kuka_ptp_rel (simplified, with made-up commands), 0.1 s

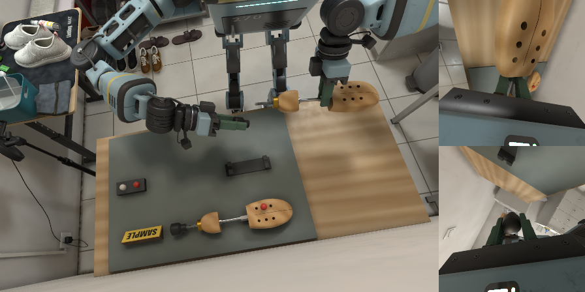R joints 103 56 -70 110 -47 47 -100, 493 -100 158, 1 93 -38, -72 -25 -64, 33. L joints 146 37 -94 128 -94 87 1, 455 120 181, 43 0 -90, 90 0 43, 15. Torso joints 331. Base. Camera 793 -101 787, -35 -8 -93, 4 99 -10

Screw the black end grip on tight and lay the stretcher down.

R: PTP_REL {A1 -4.54, A2 1.57, A3 3.54, A4 1.12, A5 4.10, A6 -0.84, A7 -12.70}
R: GRIP(23.1)
L: PTP_REL {A1 -0.17, A2 0.01, A3 -0.13, A4 0.07, A5 -0.18, A6 -0.09, A7 0.08}
L: GRIP(0.0)
SET_torso({t1 1.3})
